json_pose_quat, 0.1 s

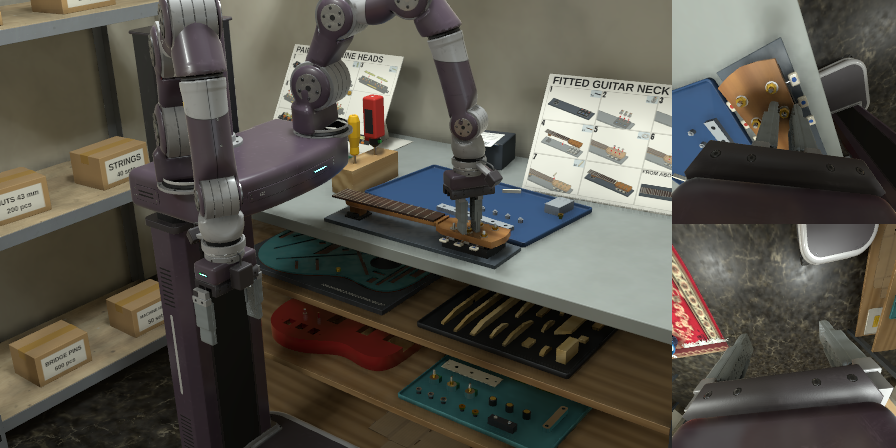R 301 -338 86, 0 0 -100, 0 100 0, 94. L 387 262 66, 1 0 -100, -58 -81 -1, 19. Base. Camera 1237 -1153 767, -60 70 -39, 77 64 -5
{"right": {"position": [0.301, -0.338, 0.086], "rotation": [0.001, 0.000, -1.000, -0.001], "gripper": 0.094}, "left": {"position": [0.387, 0.262, 0.066], "rotation": [0.004, -0.952, 0.307, -0.004], "gripper": 0.019}, "base": [0.000, 0.000, 0.000]}

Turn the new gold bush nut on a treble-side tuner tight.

{"right": {"rotation": [0.001, 0.000, -1.000, 0.000]}, "left": {"gripper": 0.008}}
